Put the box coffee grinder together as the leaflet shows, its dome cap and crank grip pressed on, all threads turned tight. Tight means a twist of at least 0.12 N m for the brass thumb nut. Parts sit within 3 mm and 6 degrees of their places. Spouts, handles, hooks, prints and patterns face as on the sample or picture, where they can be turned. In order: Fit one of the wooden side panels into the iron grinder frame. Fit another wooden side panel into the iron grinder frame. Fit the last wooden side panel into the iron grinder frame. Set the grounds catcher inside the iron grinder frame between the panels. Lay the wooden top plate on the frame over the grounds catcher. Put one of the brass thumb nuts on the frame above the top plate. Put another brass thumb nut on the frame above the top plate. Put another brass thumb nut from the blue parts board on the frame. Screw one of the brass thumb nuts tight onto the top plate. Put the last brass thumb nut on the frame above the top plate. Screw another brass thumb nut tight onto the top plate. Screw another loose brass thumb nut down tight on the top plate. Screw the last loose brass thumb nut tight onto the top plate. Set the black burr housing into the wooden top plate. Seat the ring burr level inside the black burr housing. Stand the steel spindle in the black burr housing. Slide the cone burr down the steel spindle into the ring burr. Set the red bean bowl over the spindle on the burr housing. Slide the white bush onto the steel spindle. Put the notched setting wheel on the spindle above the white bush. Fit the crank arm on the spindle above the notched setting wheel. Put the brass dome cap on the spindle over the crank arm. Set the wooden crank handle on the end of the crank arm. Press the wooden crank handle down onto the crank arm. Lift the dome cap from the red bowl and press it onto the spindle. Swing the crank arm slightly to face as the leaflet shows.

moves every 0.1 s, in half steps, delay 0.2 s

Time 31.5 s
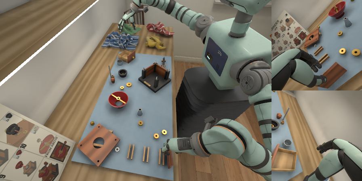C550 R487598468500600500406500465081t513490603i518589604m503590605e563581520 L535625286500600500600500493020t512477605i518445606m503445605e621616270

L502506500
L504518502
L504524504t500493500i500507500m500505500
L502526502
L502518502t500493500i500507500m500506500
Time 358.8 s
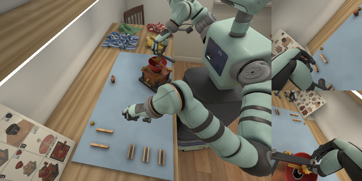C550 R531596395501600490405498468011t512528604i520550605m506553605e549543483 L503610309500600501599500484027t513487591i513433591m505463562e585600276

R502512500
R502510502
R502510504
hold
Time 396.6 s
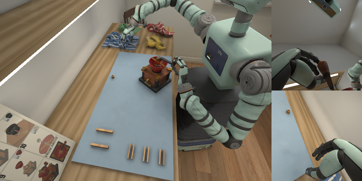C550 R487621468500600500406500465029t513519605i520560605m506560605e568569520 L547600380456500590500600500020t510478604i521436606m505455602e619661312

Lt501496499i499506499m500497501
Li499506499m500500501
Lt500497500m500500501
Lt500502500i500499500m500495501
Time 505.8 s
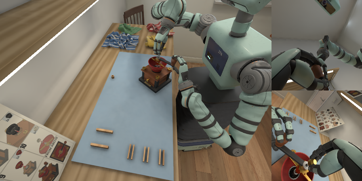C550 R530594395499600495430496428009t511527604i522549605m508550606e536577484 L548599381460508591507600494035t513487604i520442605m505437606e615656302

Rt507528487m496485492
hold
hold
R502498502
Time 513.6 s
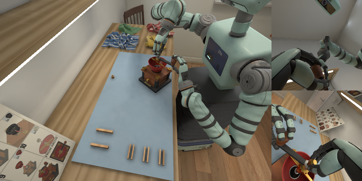C550 R530596396498600495431495428010t513527604i520549605m506550605e536578484 L548599382460508591507600494034t513487604i520442605m505437606e615656302

R502500498504500506500
R502502498506500506500
R504504500506500506500
R504508500
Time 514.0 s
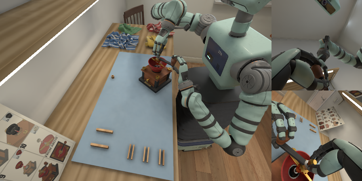C550 R530596395496600498431495428010t513527604i520549605m506550605e536577483 L548599382460508591507600494034t513487604i520442605m505437606e615656302

R502510500
R502512500
R502512500
R502512502t504523491m499489495
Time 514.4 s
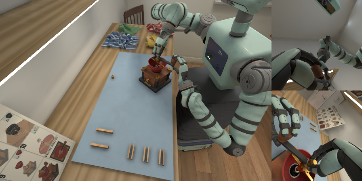C550 R530599395493600500431496428010t513527604i520549605m506550605e536577482 L548599382460508591507600494035t513487604i520442605m505437606e615656302

R502516502502500500500t504526489i497486495m498488495
R500520502t504528487i497485494m498487494
R500520502t503528487
hold
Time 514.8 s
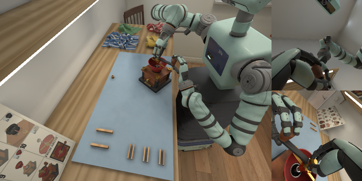C550 R531600395493600501431495428009t513528604i520550605m505550605e536578482 L548599382460508591507600494035t513487604i520442605m505437606e615656302

R498508502
R498498502
R498498502 Lt501487498
hold
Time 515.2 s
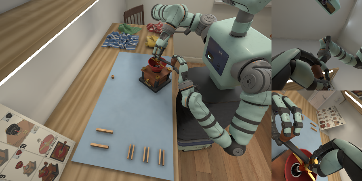C550 R531600395493600501431496428009t512529604i520550605m504550605e536578482 L548599382460508591507600494035t512487604i520442605m505437606e614656302

hold
hold
hold
hold
Lt502487498
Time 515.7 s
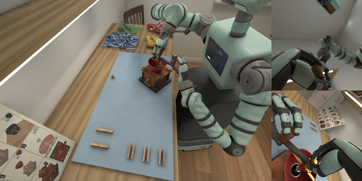C550 R530599395493600501431496428009t513528604i520550605m504549605e536577482 L548599382460508591507600494035t512487604i520442605m505437606e614656302

hold
hold
Lt501487498
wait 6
R502498500
hold
hold
R502498502
hold
R502498500
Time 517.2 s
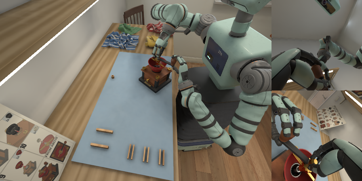C550 R530599395493600501431496428009t513528604i520550605m504550605e536577482 L548599382460508591507600494035t513487604i520442605m505437606e615656302

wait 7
Rt502518493i498490496m501491496
Rt500504499i500498499m500498499
Rt500499500i500501500m500501500
Rt500499500i500501500m499501500
Rt500499500i499502500m500502500
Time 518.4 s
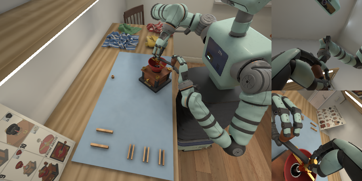C550 R531599395493600501431496428010t513528604i520550605m504550605e536577482 L548599382460508591507600494035t513487604i520442605m505437606e615656302

Rt500498500i500502500m500502500
Rt500494500i500508500m500507500
Rt500487500i500514500m501513500
Rt500485500i500515500m501515500
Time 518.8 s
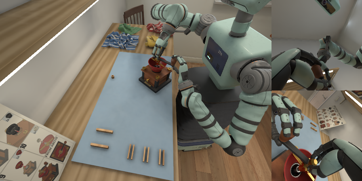C550 R530599395493600501431496428015t512525604i520553606m504553605e536577482 L548599382460508591507600494035t513487604i520442605m505437606e615656302

Rt500490500i500509500m501510500 Lt500487498
Rm501505500
hold
hold
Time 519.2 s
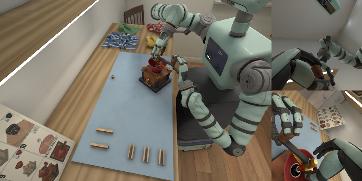C550 R530599395493600501431496428044t512511604i520568606m505567605e536577482 L548599382460508591507600494035t513487604i520442605m505437606e615656302

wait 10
Lt499487498
hold
hold
Li499504500
Lt500487498
hold
hold
Li500504499
hold
hold
hold
hold
hold
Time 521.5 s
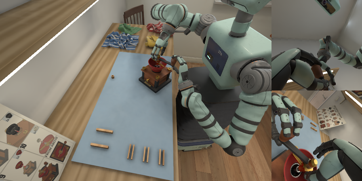C550 R530599395493600501431496428045t512510604i520568606m505568605e536577482 L548599382460508591507600494034t513487604i520442605m505437606e615656302

hold
hold
hold
hold
hold
hold
hold
hold
hold
hold
hold
hold
hold
hold
hold
hold
Li499504499
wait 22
Lt499487498
hold
hold
Lt500487498
hold
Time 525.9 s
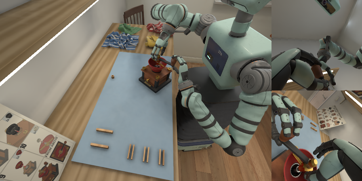C550 R530599395493600501431496428045t512510604i520568606m505568605e536577482 L548599382460508591507600494034t512487604i520442605m505437606e615656302

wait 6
R502502504500500494500
R500510506498500488500
R498518506498500490500
R500522504
R502514500
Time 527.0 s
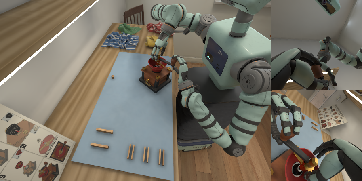C550 R530601395498600500431499428045t512510604i520568606m505568605e536578483 L548599382460508591507600494034t512487604i520442605m505437606e615656302

R504504500500500500500
hold
Rt500504500i500497500m500497500
Rt500506500i500494500m500495500
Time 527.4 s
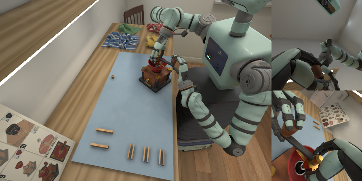C550 R530604395500600500431500428045t512510604i520568606m505568605e536581483 L548599382460508591507600494034t512487604i520442605m505437606e615656302

Rm500495500
Rt500505500i500494500m500495500
Rt500504500i500494500m500495500
Rt500504500i500494500m500495500
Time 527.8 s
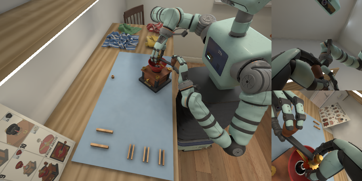C550 R530604396500600500431500428036t512515604i520563606m505564605e536581483 L548599382460508591507600494034t512487604i520442605m505437606e615656302

Rt500499500i500498500m500495500
Rm500495500
Rt500502500i499496499m500499500
Rt501508499i499494499m500499499
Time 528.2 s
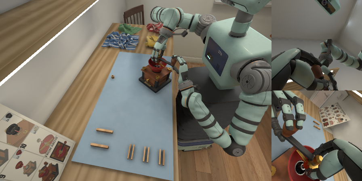C550 R530604395500600500431500428030t512517605i521559606m505559605e536581483 L548599382460508591507600494034t512487604i520442605m505437606e615656302

Rt501508499i499495499
hold
hold
Rt500506499m500498499
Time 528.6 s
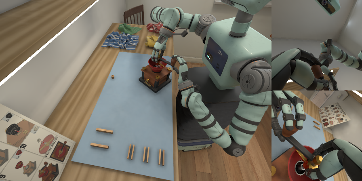C550 R530604395500600500431500428029t513517605i520558606m505558605e536581483 L548599382460508591507600494034t512487604i520442605m505437606e615656302

hold
hold
R502496502
hold
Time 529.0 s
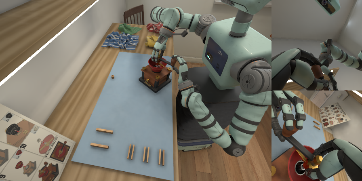C550 R530604395500600500431500428028t512517604i520558606m505557605e536581483 L548599382460508591507600494034t512487604i520442605m505437606e615656302

R502496500
hold
hold
hold
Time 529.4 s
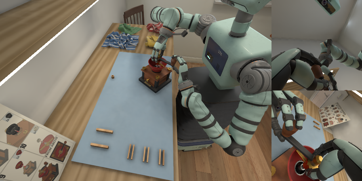C550 R530604395500600500431500428028t512517604i520558606m505557605e536581483 L548599382460508591507600494034t512487604i520442605m505437606e615656302

hold
Lt501487498
hold
hold
Lt500487498
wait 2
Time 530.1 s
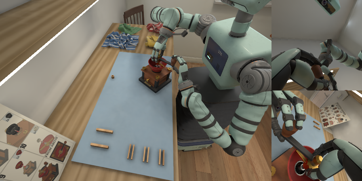C550 R530604395500600500431500428028t512517604i520558606m505557605e536581483 L548599382460508591507600494034t513487604i520442605m505437606e615656302

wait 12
R502496502500506500500
R502496504500512500500
R504496504500512500500
R504496504500512500500
hold
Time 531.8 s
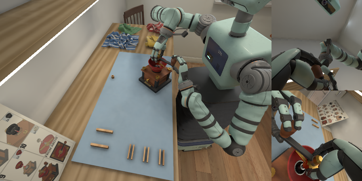C550 R530604396500600500427500432028t512517604i520558606m505557605e536579483 L548599382460508591507600494034t513487604i520442605m505437606e615656302

Rt500504499i500497499m500499500
Rt500501500i500499500m500499500
Rt500499500i500501500m500501500
Rt500499500i500501500m500501500
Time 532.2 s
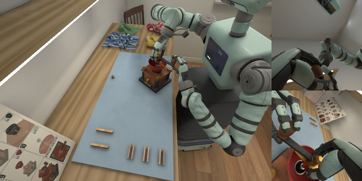C550 R530604396500600500424500435029t512517604i520558606m505558605e536578483 L548599382460508591507600494034t513487604i520442605m505437606e615656302

Rt500498500i500502500m500502500
Rt500497500i500502500m500503500
Rt500494500i499507500m500507500
Rt500497500 Lt499487498
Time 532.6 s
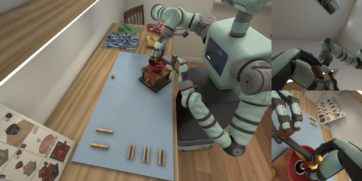C550 R530604396500600500424500435032t512515604i521561606m505559605e536578483 L548599382460508591507600494034t513487604i520442605m505437606e615656302

Rm500505500
Ri500501499
hold
hold
Lt500487498
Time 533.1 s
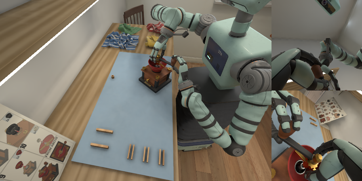C550 R530604396500600500424500435042t512511604i520567605m505566605e536578483 L548599382460508591507600494034t512487604i520442605m505437606e615656302

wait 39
Lt501487499
hold
Lt501487498
Lt500487498
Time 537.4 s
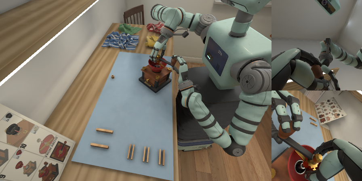C550 R530604396500600500424500435042t512511604i520566605m505567605e536578483 L548599382460508591507600494034t513487604i520442605m505437606e615656302

hold
Li500505499
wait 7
Lt499487498
hold
hold
Lt499488498
hold
hold
Li499504499
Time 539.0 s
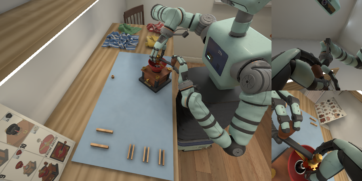C550 R530604396500600500424500435042t512511604i520566605m505567605e536578483 L548599382460508591507600494034t513487605i521442605m505437606e615656302

hold
Lt500487498
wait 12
Lt499487498
hold
hold
R498498506500502500500 L502496502500502502500
R494498512500504500500t501502500i500499500m500498500 L500496500500506502500t500487498
R491496516500504500500t501508500i500493500m500493500 L500496500500508500500
R489496518500504500500t500512500i500488500m500488500 L500498502500508500500
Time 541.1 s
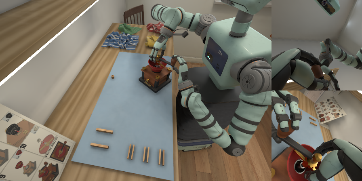C550 R530604397500600500423500436042t512511604i520566605m505567605e536578483 L548599382461508592507600494034t513487605i520442605m505437606e614656303

R491498518500506500500t500504500i500496500m500497500 L500498502500506500500
R493498516t500505499i500498500m500498499
R494498510t500502500i500498500m500497500 L502496500
Rt500503500i500496500
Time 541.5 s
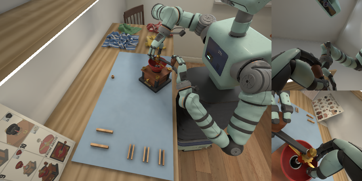C550 R527604401500600500421500439026t513520605i520558605m505559605e537578487 L548599382466508594507600493034t513487605i520442605m505437606e613656303

R502498500t500503500i500496500m500496500
Ri500499500m500499500
R502500500t500500501m500499500
Rt500501500i500499500
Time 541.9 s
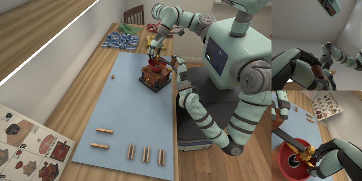C550 R526604401500600500421500439019t513523604i520555605m505555605e538578488 L548599382466508594507600493034t513487605i520442605m505437606e613656303

Rt500505499i500497499m500497499
R504498502t500501500i500499500m500499500
hold
Rm500501501
Rm500501500
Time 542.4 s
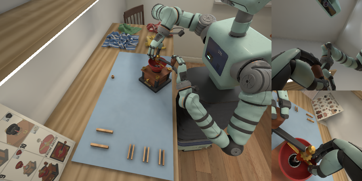C550 R527605401500600500421500439016t513525604i520554605m505553605e538578488 L548599382466509594507600493034t513487605i520442605m505437606e613656303

hold
hold
L502498504
hold
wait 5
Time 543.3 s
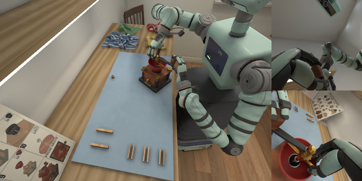C550 R527605401500600500421500439018t513524605i520554605m505554605e538578488 L548599382466508594507600494034t513487605i520442605m505437606e612656303

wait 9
Li499505499
hold
hold
hold
hold
hold
hold
hold
R502506500498502500500
R500514500
R500514500
R502512500
R502508500
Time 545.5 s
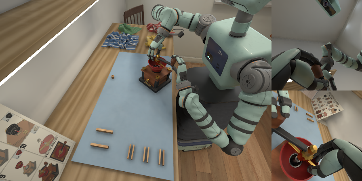C550 R526607401500600499420500440018t513524605i520554605m505554605e538580488 L548599382466508594507600493034t513487605i520442605m505437606e612656303

hold
hold
R502496500t500504500i500498500m500498500
Rt500506500i500496500m500496500
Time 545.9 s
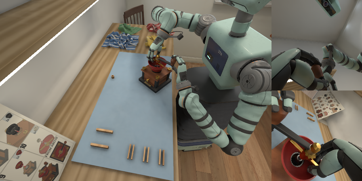C550 R526609401500600499420500440017t513524605i520554605m505554605e538581488 L548599382466508594507600493034t513487605i520442605m505437606e612656303

Rt500506500i500495500m500496500
Rt500506500i500495500m500495500
Rt500506500i500495500m500495500
Rt500506500i500495500m500495500
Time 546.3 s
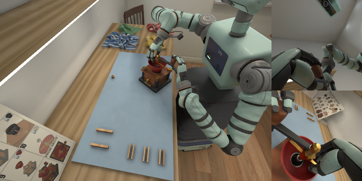C550 R526609401500600499420500440011t513528605i520552605m505552605e538581488 L548599382466508594507600493034t513487605i520442605m505437606e612656303

Rt500503499i500499500m500499500
Rt501507497i499498498m500498498
Rt501509496i499497498
Rt501510497i499495499m500495498
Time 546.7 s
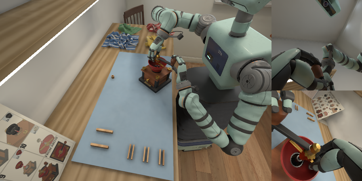C550 R526609401500600499420500440004t513531606i520548606m506548606e538581488 L548599382466508594507600493034t513487605i520442605m505437606e612656303

hold
Rt501508498i499495499
hold
R502498500500496502500e498514498
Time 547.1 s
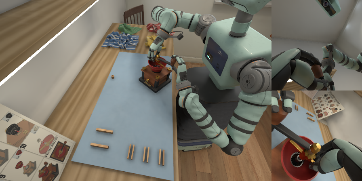C550 R526609401500600499420500440004t513532605i520548606m506549605e538581488 L548599382466508594507600493034t513487605i520442605m505437606e612656303

R500498500500490502500
R500498498500488500500
R500498498500488500500
hold
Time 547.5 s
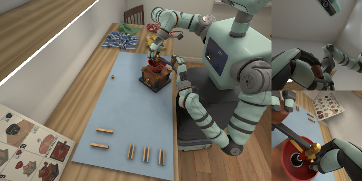C550 R526609401500600499422499438004t513531605i520548606m506548605e537583488 L548599382466508594507600493034t513487605i520442605m505437606e612656303

R502498500500498500500t500507498i500497499m499497499
Rt500502500i500499500m500499500
Rt500499500i500501500m500501500
Rt500499500i500501500m500501500
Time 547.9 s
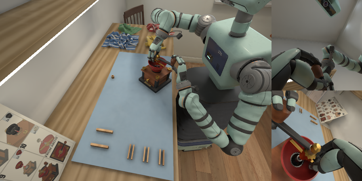C550 R526609401500600500426499433004t513531605i520548606m506548605e537585488 L548599382466508594507600493034t513487605i520442605m505437606e612656303

Rt500498500i500502500m500502500
Rt500498500i500503500m500503500
Rt500494500i499506500m500506500
R502496502t500495499i500504499m500504499
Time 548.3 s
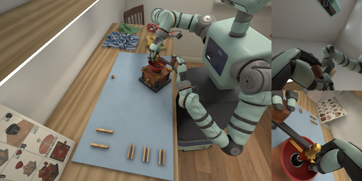C550 R526609400500600500426500432007t513529605i520549606m506549606e537585488 L548599382466508594507600493034t513487605i520442605m505437606e612656303

Rt500497499m500502500
hold
hold
hold
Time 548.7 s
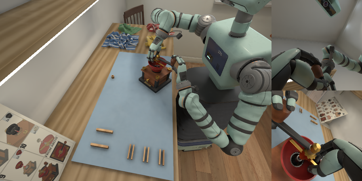C550 R526609401500600500426500432016t513525605i520553605m506554605e538585488 L548599382466508594507600494034t513487605i520442605m505437606e612656303

hold
hold
hold
hold
hold
hold
hold
hold
hold
hold
hold
hold
hold
hold
hold
hold
hold
hold
hold
hold
hold
hold
hold
hold
hold
hold
hold
hold
hold
hold
hold
hold
hold
hold
hold
hold
hold
hold
Lm500506499
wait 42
Rt500501500m500499500
Rt500506500i500496501m500494500 L502496502498500502500m499507498
L502496502496502502500
Rt500505500i500495500m500494500
Rt500505500i500493500m500494500 L502496502498502502500m500506498
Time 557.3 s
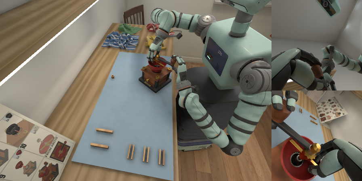C550 R526609401500600500426500432014t513526605i520553605m506552606e538585488 L548599382466509594506600493034t513487605i520442605m505437606e612656303

Rt500502500i500493500m499499500 L504496502496502502500
Rt500500499i500493500m499499499 L504496500496502502500
Rt500505498i499497498m499496498 L502496500496502502500
R504498502t501511497i498496498m500494498 L502496502
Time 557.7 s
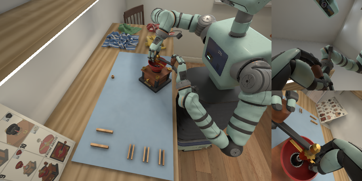C550 R526609401500600500426500432005t513530605i521548606m506547606e538584488 L548599382467510594505599491034t513487605i520442605m504438606e611654301

Rt501511497i498498498 L502496502496500502500
R504496504m500496498
Rt501509498 L502496502498502502500
Rt501506498m499496498
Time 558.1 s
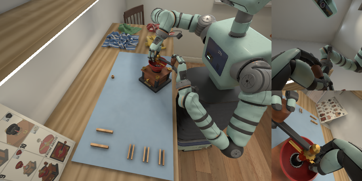C550 R526609401500600500426500433004t512530605i520546606m505546606e538584489 L548599382468513594504599488034t513487605i520442605m504438606e609653299

Rt500502500i500499500m500499500
Rt500499500i500501500m500501500 Lm501506499
Rt500499500i500501500
Rt500498500i500502500m500502500
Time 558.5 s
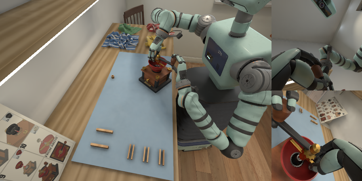C550 R526609401500600500426500432004t513530605i520547606m505546606e538584489 L548598382469514594503599486034t513487605i520442605m504438606e609653299

Rt500498500i500502500m500503500
Rt500495500i500506500m500507500
Rt500496499
Rt500498499m500504499
